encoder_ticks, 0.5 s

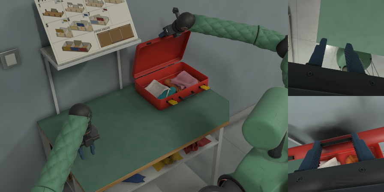R joints 114 43 -97 89 -112 64 52, 997 -253 1138, 79 0 -62, 0 -100 0, 60. L joints 107 75 -93 120 101 -100 46, 616 433 941, 0 0 -100, 1 -100 0, 37. Torso joints 462. Camera -408 791 1978, 69 -43 -58, -55 -83 -3
3344,2536,946,3055,775,2776,2642,60,3270,2904,994,3411,3194,913,2571,37,462

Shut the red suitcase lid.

3350,2550,939,3087,766,2776,2654,54,3270,2905,994,3411,3194,913,2570,37,462
